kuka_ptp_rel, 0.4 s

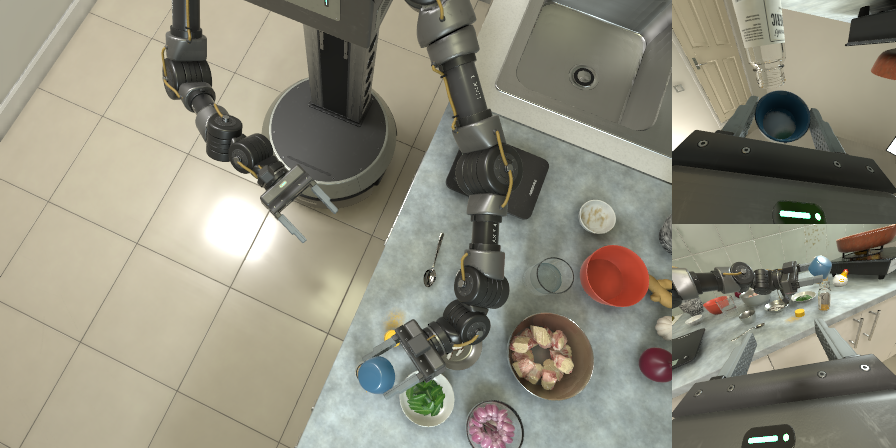R joints 39 -3 -53 89 -24 -21 -143, 533 236 133, 36 92 -13, 93 -36 1, 82. L joints 54 46 -47 40 -20 46 30, 764 480 133, 82 -58 1, 54 77 34, 70. Torso joints 736. Camera 740 381 1101, -22 -11 -97, -42 91 0

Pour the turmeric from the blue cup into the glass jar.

R: PTP_REL {A1 0.01, A2 0.01, A3 0.02, A4 -0.05, A5 -0.02, A6 0.06, A7 0.01}
L: PTP_REL {A1 -1.30, A2 -3.91, A3 4.55, A4 -7.00, A5 2.88, A6 8.07, A7 2.20}
L: GRIP(64.0)
